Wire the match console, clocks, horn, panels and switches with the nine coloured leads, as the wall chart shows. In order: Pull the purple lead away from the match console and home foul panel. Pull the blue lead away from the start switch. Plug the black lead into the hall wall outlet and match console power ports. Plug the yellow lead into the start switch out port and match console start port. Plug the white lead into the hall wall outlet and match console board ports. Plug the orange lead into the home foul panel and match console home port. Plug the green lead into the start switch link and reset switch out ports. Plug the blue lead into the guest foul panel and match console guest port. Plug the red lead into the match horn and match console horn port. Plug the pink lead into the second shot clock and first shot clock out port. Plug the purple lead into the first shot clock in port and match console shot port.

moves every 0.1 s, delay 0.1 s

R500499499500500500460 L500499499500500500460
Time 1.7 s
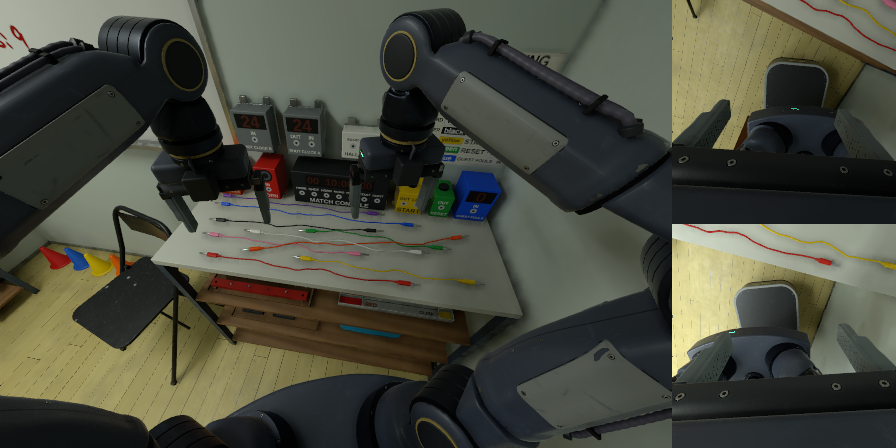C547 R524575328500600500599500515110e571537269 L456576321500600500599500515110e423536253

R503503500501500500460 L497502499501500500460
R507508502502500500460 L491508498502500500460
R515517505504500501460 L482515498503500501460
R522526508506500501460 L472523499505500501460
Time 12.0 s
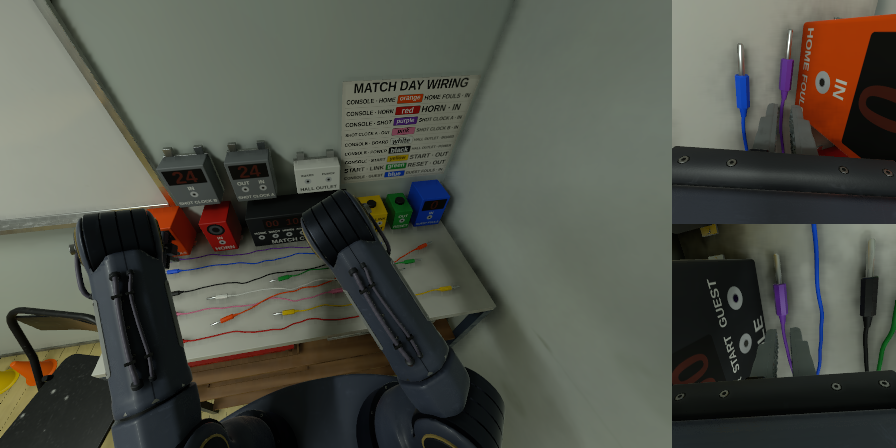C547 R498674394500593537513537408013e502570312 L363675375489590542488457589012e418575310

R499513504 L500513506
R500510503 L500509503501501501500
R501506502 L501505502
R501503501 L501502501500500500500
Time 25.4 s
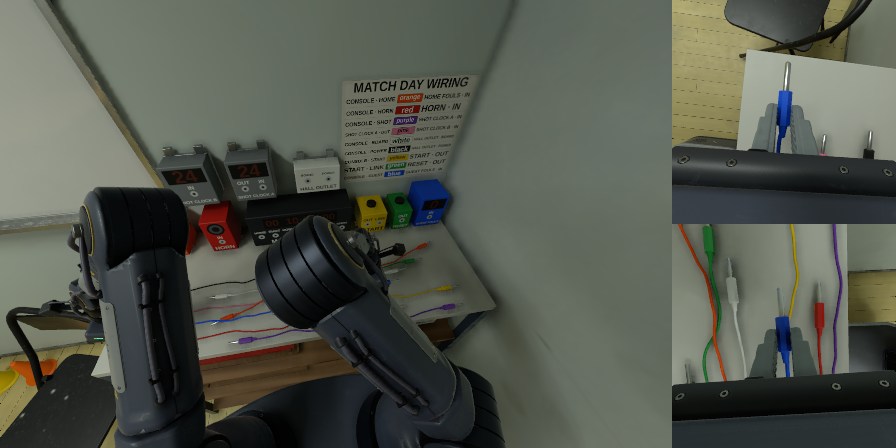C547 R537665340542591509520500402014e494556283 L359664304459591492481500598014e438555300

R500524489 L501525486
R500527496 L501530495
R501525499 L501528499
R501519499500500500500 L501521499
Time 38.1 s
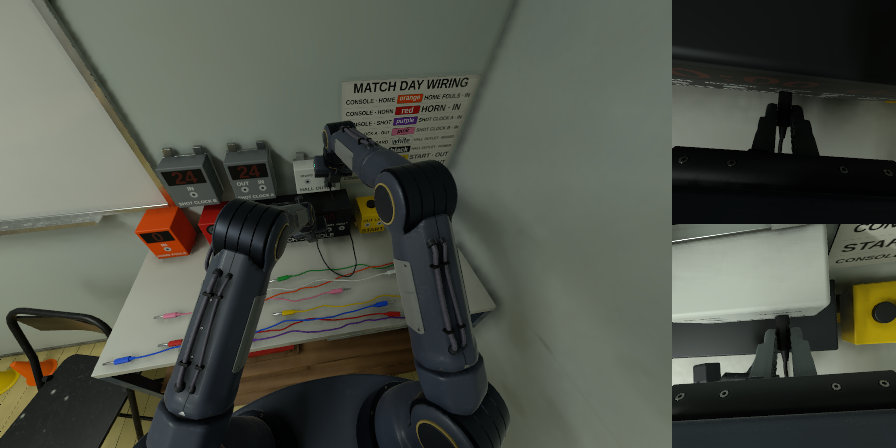C547 R496624412487591540598507516014e528557315 L483671396513589544597479514014e469570309

R500500497500500500513 L500498498500500500514
hold
hold
hold
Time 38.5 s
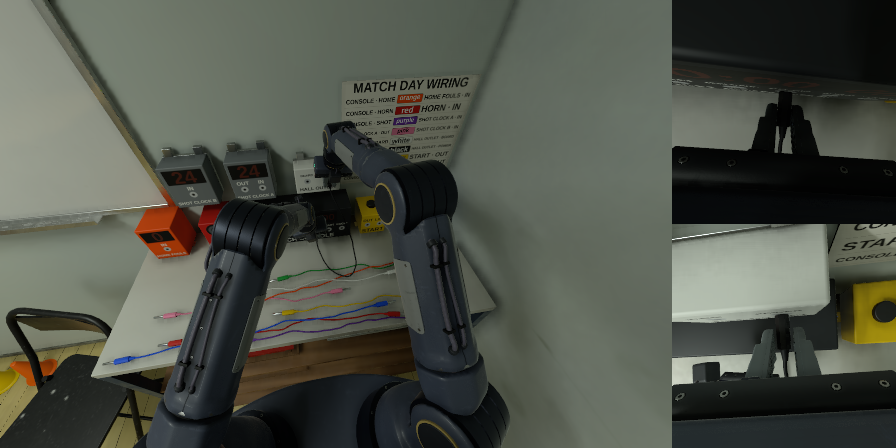C547 R496624411487591540598507516026e528557314 L483671396513589544597479514014e469570309

hold
hold
R500497498 L499498498
R501493496 L499494496
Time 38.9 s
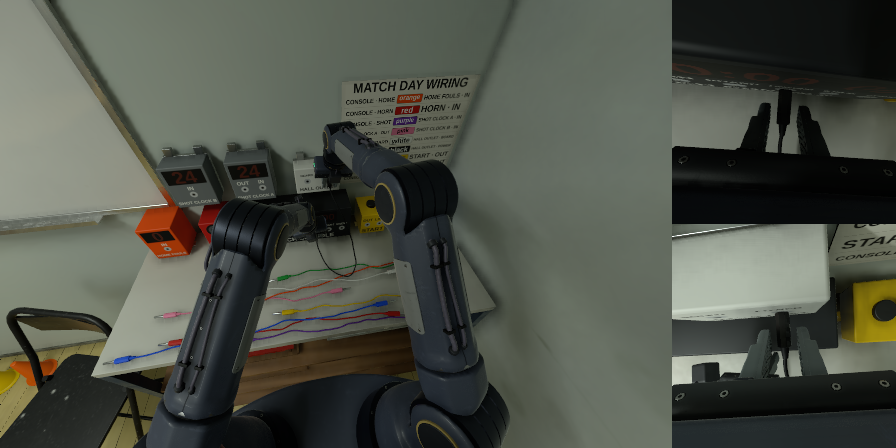C547 R496624411487591540598507516027e528556314 L483671396513589544597479514028e469569309

R503485490501502500500 L499486490501498500500
R505476483501505499500 L499477484500495500500
R510475478500509499500 L498473479500491501500
R519484475500514499500 L497476475500486502500
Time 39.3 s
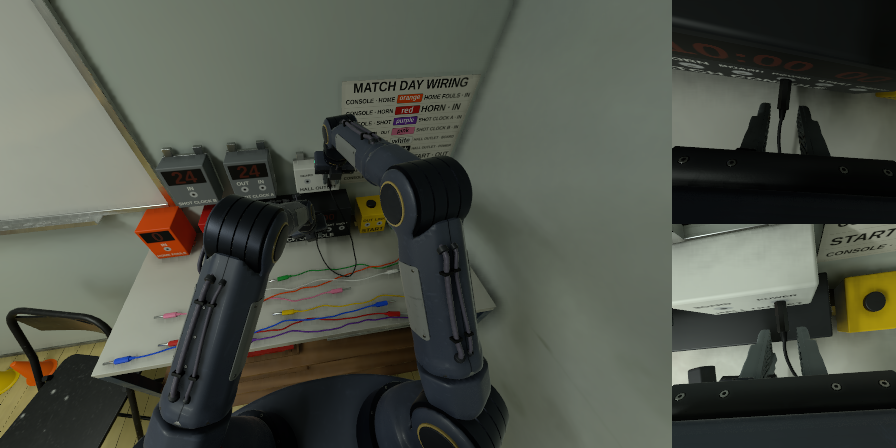C547 R498617406489590541599507511027e529552310 L483664391510589545596479519028e470564304

R529498474500517499500e501484475 L496484473499484502500
R538511474500518499500e503486476 L494492472499483502500
R542519474500518499500e505488480 L491498473499482503500
R544521474499517499500e505490483 L491500473499482503500
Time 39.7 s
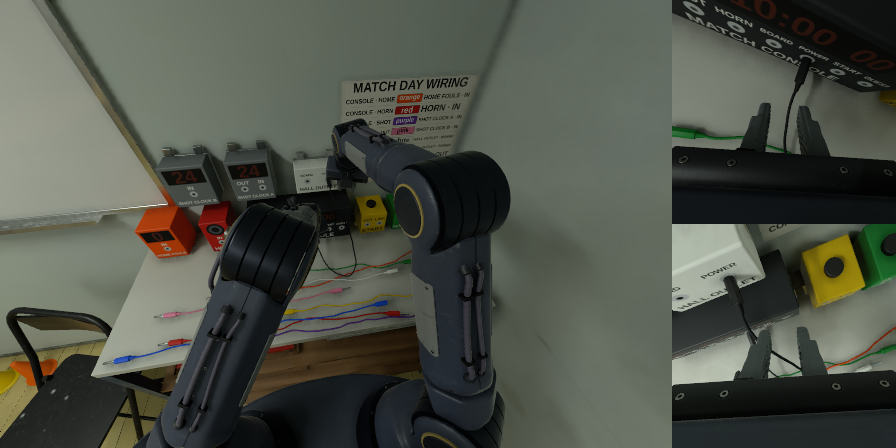C547 R512618396501590543599506485027e530544298 L480658380497589545589482542028e482558292

R544522474499517499500 L491500472499482502500
R544523473500518499500 L490501471498482502500
R542521473500518499500 L491500473498482502500
R543522473499518499500 L491501472498482502500
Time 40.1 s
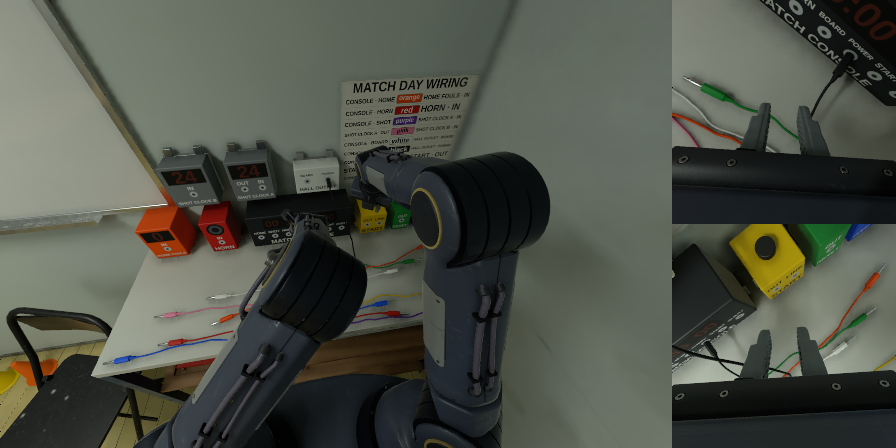C547 R531628384513591540591505460027e532540291 L476658368482590540575486565028e494559282

R544522473499518499500 L491500471498482502500
R544522473500518499500 L491500471498482502500e523512482
R542522474500518499500 L491500471498482502500e521513484
R542522473499518499500 L491501471498482501500e516511485
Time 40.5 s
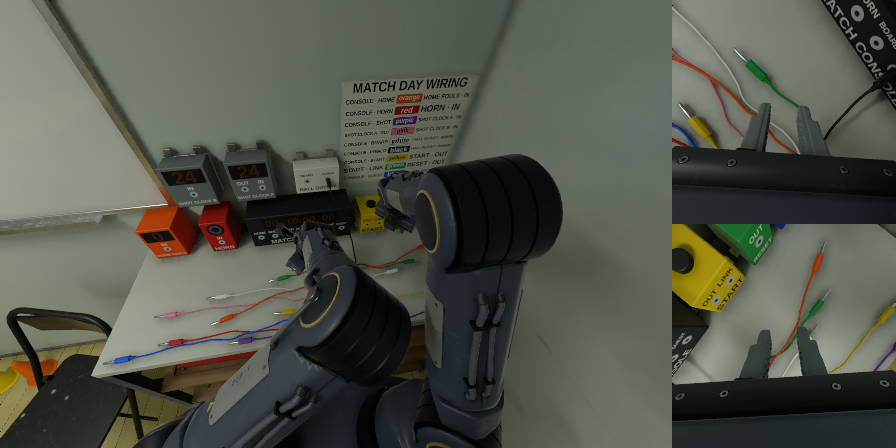C547 R550638373524591534577504436027e532539288 L472659356469590530554490584028e504564274

R542521473499517499500 L492501472498483501500e511507488
R542521473499517499500 L492500471498483501500e506502491
R543522472499518499500 L492500470498482501500e504500492
R542522472500518499500 L491501471497482501500
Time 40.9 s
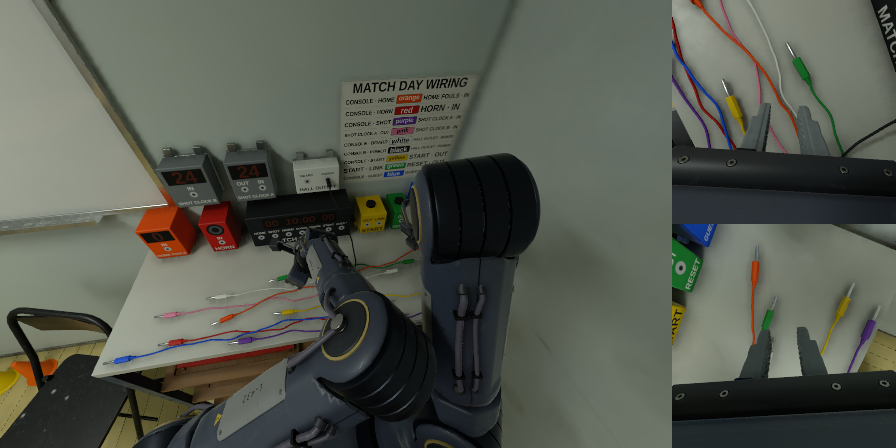C547 R569648361533591525557502418027e531541291 L469659343462590519530493595028e509567268

R541523473500518499500 L492502472497482501500
R539524474499518500500 L493504473498482500500
R531525479499517500500 L495510478498482500500
R519528485499516499500 L496518484497483500500
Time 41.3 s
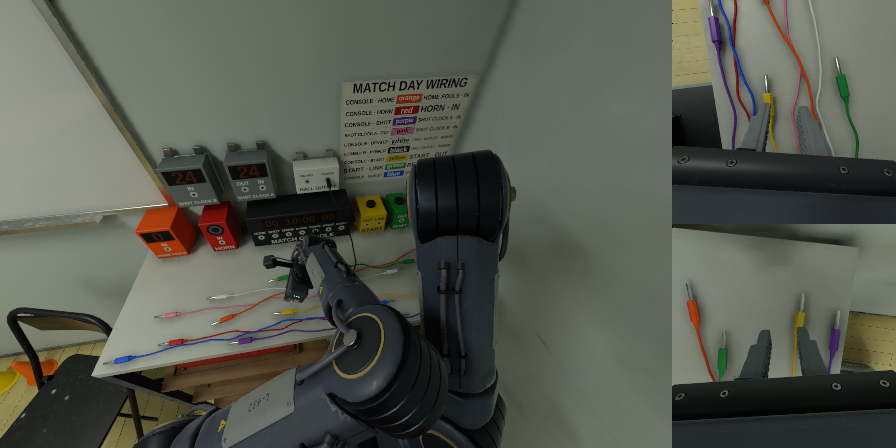C547 R587659350539591514532501405027e533545300 L465661332458591504502497600028e512568265

R509526491499514499500 L497522491497486500500
R503519496500510500500 L498518496499490500500
R500510498501506500500 L500511497500495499500
R499503498 L500504498500498499500
